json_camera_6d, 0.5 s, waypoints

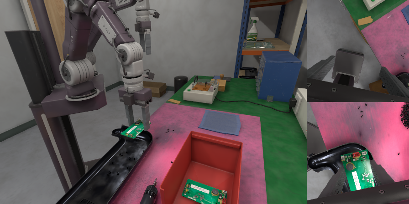R -55 85 620, 7 91 41, 85 16 -50, 60. L -42 -278 890, 6 91 40, 29 37 -88, 110. Camera 1189, -6 -91 -40
{"right": {"position": [-0.055, 0.085, 0.620], "rotation": [0.522, -0.385, 0.761, 0.850, 0.159, -0.503], "gripper": 0.060}, "left": {"position": [-0.042, -0.278, 0.890], "rotation": [0.956, -0.170, 0.237, 0.285, 0.372, -0.883], "gripper": 0.110}}

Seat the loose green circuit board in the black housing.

{"right": {"position": [-0.110, 0.151, 0.566], "rotation": [0.423, -0.390, 0.818, 0.904, 0.119, -0.411], "gripper": 0.055}, "left": {"position": [-0.041, -0.278, 0.890], "rotation": [0.956, -0.172, 0.237, 0.285, 0.372, -0.883], "gripper": 0.110}}
